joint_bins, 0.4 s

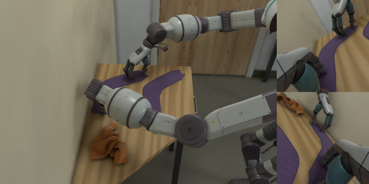R joints 53 50 -32 102 57 -60 -1, 735 -294 802, 2 2 -100, 87 50 3, 49, tips 21 23 153, 30 93 154, 6 93 154. L joints 89 12 -60 52 84 -62 -50, 898 -60 808, 1 -4 -100, -25 97 -4, 50, tips 21 -23 153, 30 -93 154, 6 -93 154. Torso joints 448. Base. Camera 655 1050 2010, 4 -71 -71, -100 -6 0

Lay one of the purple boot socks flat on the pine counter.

128 127 128 127 127 129 128 107 128 128 128 128 128 128 128 128 128 128 127 128 126 128 128 127 108 128 128 128 128 128 128 128 128 128 128 128 128 128
